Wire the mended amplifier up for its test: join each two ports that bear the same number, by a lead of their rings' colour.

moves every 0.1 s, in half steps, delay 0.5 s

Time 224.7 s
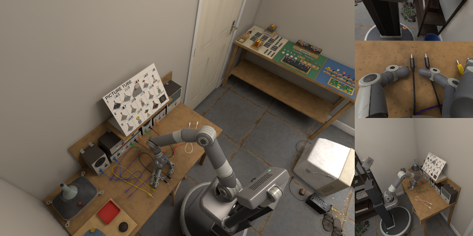C554 R508863387538576446427488433020t500477657i530625657m500520660r470623659e559753405

R501502499r500499500
R506502495t500498502r500499501
R509502492
R509504495
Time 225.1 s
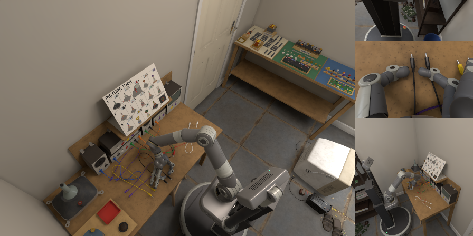C554 R508864387537576447427489433019t500478657i530625657m500520660r470625657e559753405

R506506497t500497503
hold
hold
Rt500503502m500495500
Rt500503501
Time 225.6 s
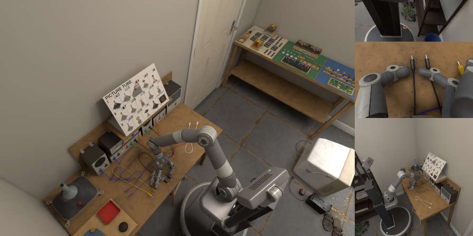C554 R509864386538576447427489433019t500478657i530625657m500520660r470625657e560752404

Rt500503501
Rt500503501m500495500
Rm500495500
Rt500502501m500495500
Rt500503501m500495500
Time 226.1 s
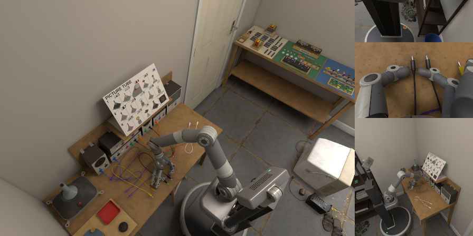C554 R510864386538576447427489432015t500480657i530625657m500518660r470625657e560752404

Rt500498501m500499500
Rt500506496i500497502m500487492r500496503
Rt500515491i500494505m500475482r500493506
Rt500521486i500493506m500468474r500493506
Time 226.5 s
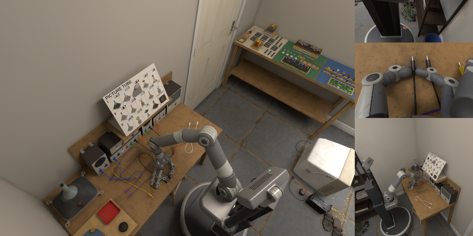C554 R510864386537576447427489433006t500483657i530625657m500513660r470625657e560752404

Ri500492506r500492506
Rt500523485i500492506m500467474r500492506
Ri500492506r500492506
Ri500492505r500492506
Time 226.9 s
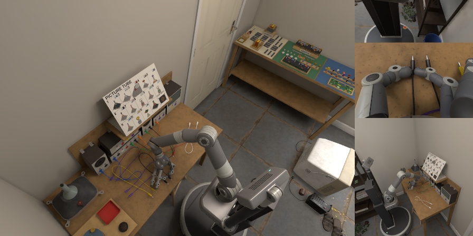C554 R510864386537576447427489433005t500483657i530623659m500511660r470623658e560752404

Ri500492505
Ri500492505r500492506
Ri500517487r500510492
Ri500520485r500514487
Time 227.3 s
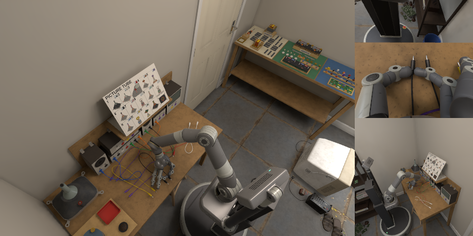C554 R510864386537576446427488433004t500483657i530614665m500510660r470620660e561752404

Ri500519486m500466473r500514486
Rr500505495
Rr500498502
Rr500497503
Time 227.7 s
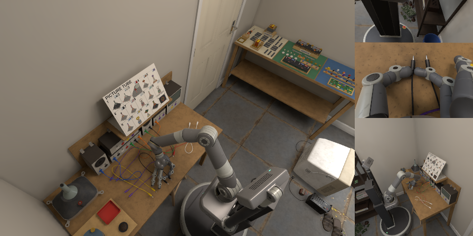C554 R510863386536576446427487433004t500483658i530605672m500511660r470619661e561751404

Rr500496504
hold
hold
hold
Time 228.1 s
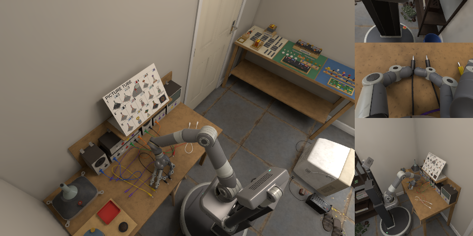C554 R510864386537576447427489433004t500484658i530626656m500511660r470631651e561752404

hold
Re488496484
Re480492467
Re479492465
Re480494467
Re479496465
Re479498465
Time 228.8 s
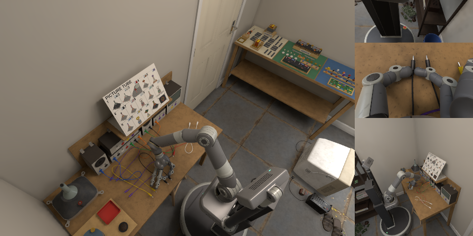C554 R510864386537576447427489433004t500484658i530625657m500511660r470627655e560752404

Re480498467
Re480498467
Re479500468
Re479502468
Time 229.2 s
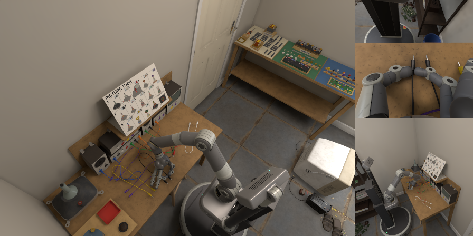C554 R510864386537576447427489433004t500484658i530625657m500511660r470627655e557750397

Re480504467
Re479504465
Re477504466
Re477506466
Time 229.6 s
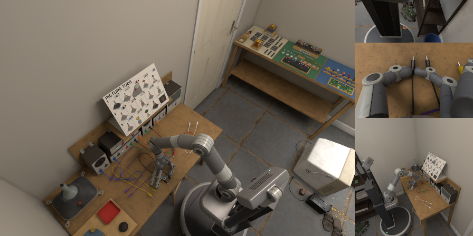C554 R510864386537576447427489433004t500484658i530625657m500511660r470627655e553749389

Re479508465
Re479510465
Re477510466
Re476512465
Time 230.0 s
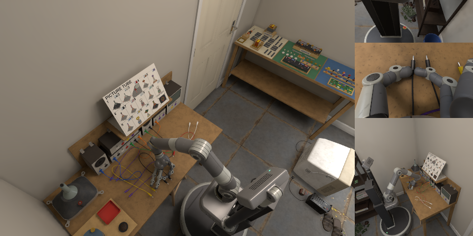C554 R510864386537576447427489433004t500484658i530625657m500511660r470627655e549749382

Re478514464
Re478516464
R501504499
R497498500
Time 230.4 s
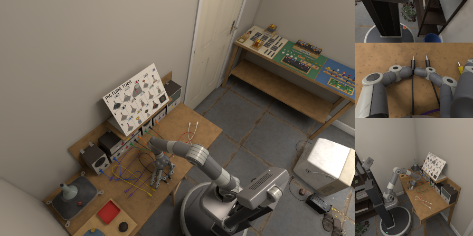C554 R510864386537576447427489433004t500484658i530625657m500511660r470627655e544750374

R494486503499504499500
R488472508499510499500
R481460512497518500500
R474452516496528498500
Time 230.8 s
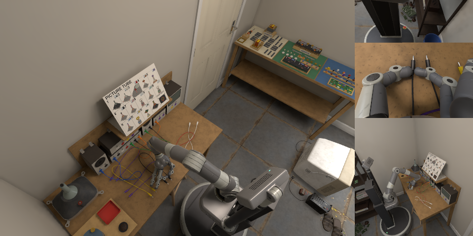C554 R510864386537576447427489433004t500484658i530625657m500511660r470627655e540753367

R470448517494536497500
R467444520493544498500
R465444518492548500500e514490512
R467444520492550500500e514490506
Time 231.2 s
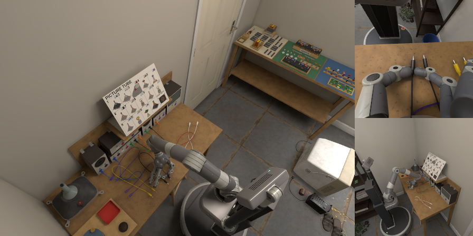C554 R508861386536575445424489435004t500484658i530625657m500511661r470627655e541752367

R465446518490552498500e517486504
R468446518490552501500e520484498
R468446518491552502500
R470448517491552502500
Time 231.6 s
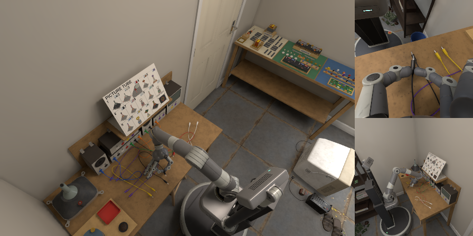C554 R500847390518572433408488463004t500484658i530625657m500511661r470627655e544750371

R470448517490552504500
R472448517490550504500e525478471
R472446517491550505500e528478463
R471446516493550507500e526480452
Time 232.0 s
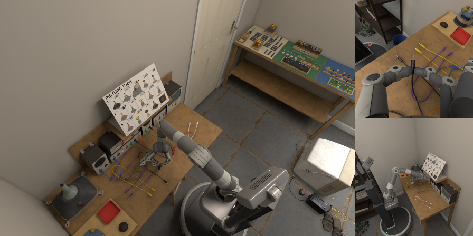C554 R493837394494568427401487496004t500484658i530625657m500511661r470627655e548747371

R472444514493550507500e529480446
R474446513493550507500e538478444
R477448513494546508500
R481454512497540508500e556476460
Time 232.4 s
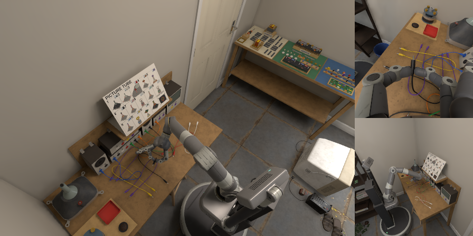C554 R484823398461562432409487540004t500484658i530625657m500511661r470627655e554742366

R483460511497536508500e561474469
R485462511495534507500e557480467
R485464511497532506500e547486462
R486464508498532507500e526498449
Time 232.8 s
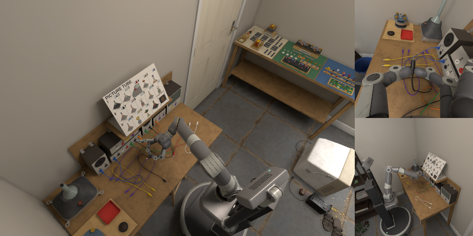C554 R478811402435556449432486572004t500484658i530625657m500511661r470626655e560738355

R486462508498534507500e500512426
R481452509500540508500e484528400
R478442512501546510500e488538389
R480438513501548513500e491546389
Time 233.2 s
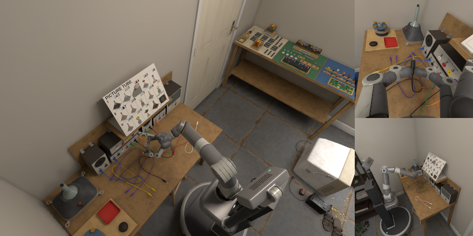C554 R474802405420551467455486588004t500484658i530625657m500511661r470626655e572733348

R482438513501548513500e474562388
R482440513502546511500e458580389
R483440511504546510500e452590400
R484436515504548510500e449598411
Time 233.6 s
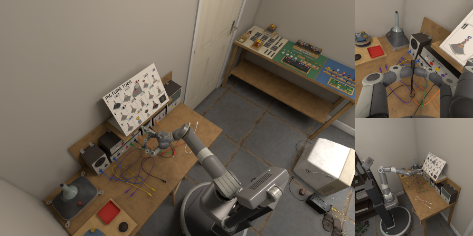C554 R470792408411546491482486597004t500484658i530625657m500511661r470626655e574735332

R484432515505550512500e445604425
R485432514508552512500e442606442
R487432515509550510500e435604462
R489430515509550510500e423604484
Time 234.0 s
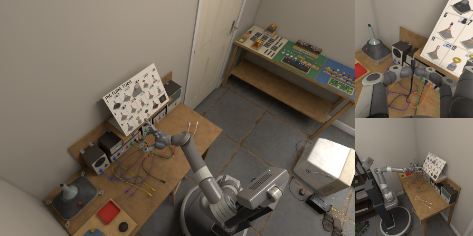C554 R466780411410539519514486598004t500484658i530625657m500511661r470626655e570748308

R492428518509552510500e412604508
R494424517511552509500e415586529
R498422518511552506500
R505420517513552505500e424544565
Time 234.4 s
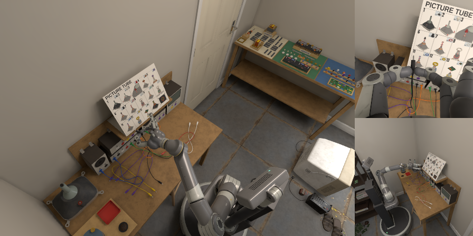C554 R463762415422529556554486583004t500484658i530625657m500511661r470626655e559769292

R508418517514550506500e445510564
R515412516514550506500e462478568
R522410515514548503500e471456572
R528408513513546502500e484444574
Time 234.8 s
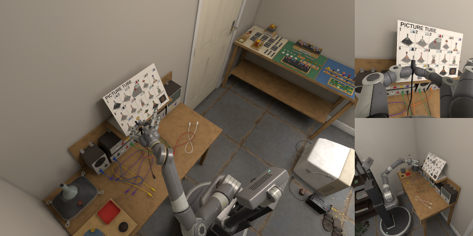C554 R462745418448520583582485555004t500484658i530625657m500511661r470626655e542789292

R536408510513542502500e494434573
R551410508511534500500e510430558
R564414501507524499500e528430534
R579426495506516500500e535444503
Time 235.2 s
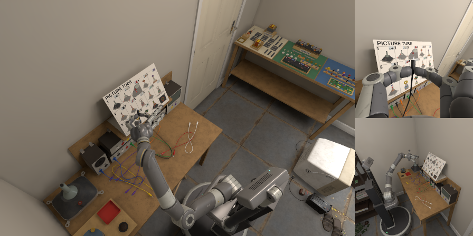C554 R466726422483510598597485518004t500484658i530625657m500511661r470626655e529792307

R594444493503510500500
R601464492500508500500
R608480490500510500500e542486442
R608492490500510500500e542492440
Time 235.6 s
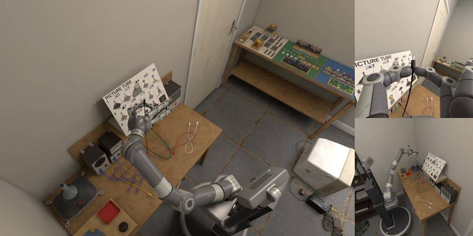C554 R475706424512501599598486488004t500484658i530625657m500511661r470626655e527778322

R607500489500512500500e533502448
R597506490500512500500e523512457
R585508492500512500500e516514467
R572506493500510500500
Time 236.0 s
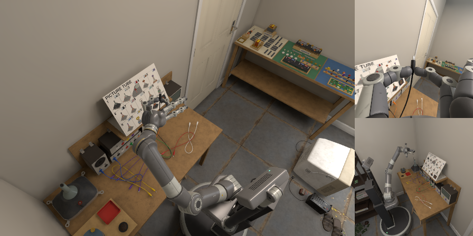C554 R497695422520500598597486480004t500484658i530625657m500511661r470626655e535769318

R557504494500510500500
R540502496500508500500
R526502498
R516500499500504500500
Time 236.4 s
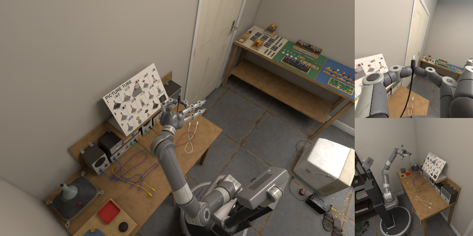C554 R519695420527500596595486473004t500484658i530625657m500511661r470626655e544769306

hold
hold
hold
hold
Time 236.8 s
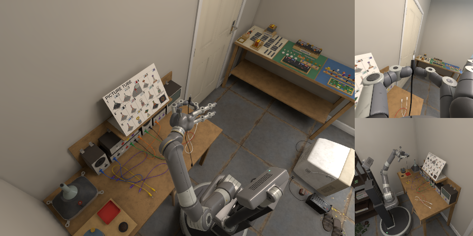C554 R530696419532500595594486468004t500484658i530625657m500510661r470626655e546771302

hold
hold
hold
hold
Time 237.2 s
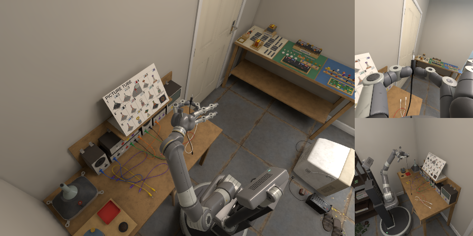C554 R532696419533500594593486467004t500484658i530625657m500510661r470626655e546771302

hold
hold
hold
hold
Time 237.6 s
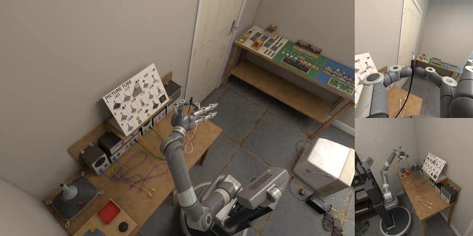C554 R532696419534500594593486467004t500484658i530625657m500510661r470626655e546771302

hold
hold
hold
hold
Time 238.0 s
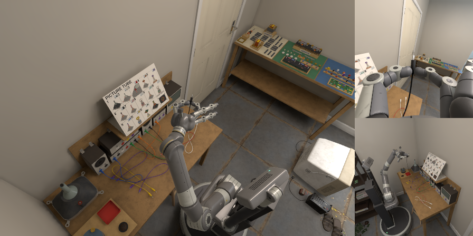C554 R532696419534500594593486467004t500484658i530625657m500510661r470626655e546771302

hold
hold
hold
hold
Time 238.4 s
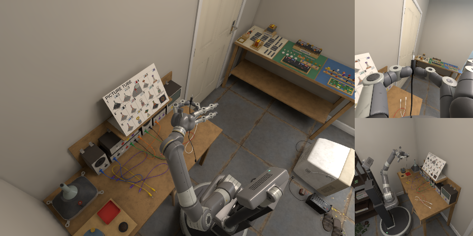C554 R532696419534500594593486467004t500484658i530625657m500510661r470626655e546771302

hold
hold
hold
hold
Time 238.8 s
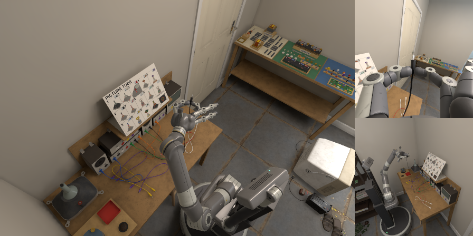C554 R532696419533500594593486467004t500484658i530625657m500510661r470626655e546771302

hold
hold
hold
hold
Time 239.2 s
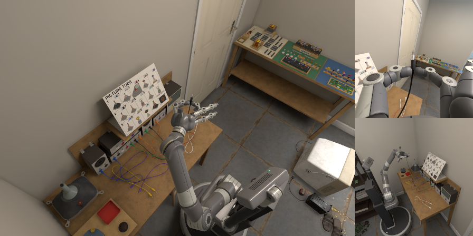C554 R532696419534500594593486467004t500484658i530625657m500510661r470626655e546771302

hold
hold
hold
hold
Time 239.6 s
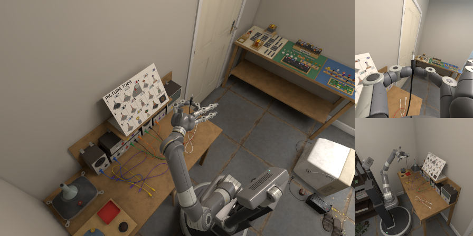C554 R532696419534500594593486467004t500484658i530625657m500510661r470626655e546771302

hold
hold
hold
hold
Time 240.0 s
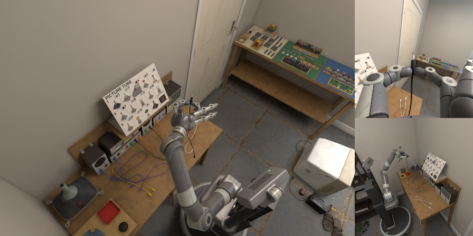C554 R532696419533500594593486467004t500484658i530625657m500510661r470626655e546771302

hold
hold
hold
hold
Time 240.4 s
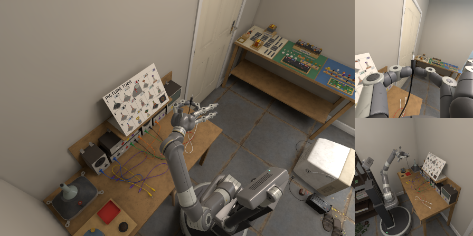C554 R532696419534500594593486467004t500484658i530625657m500510661r470626655e546771302

hold
hold
hold
hold
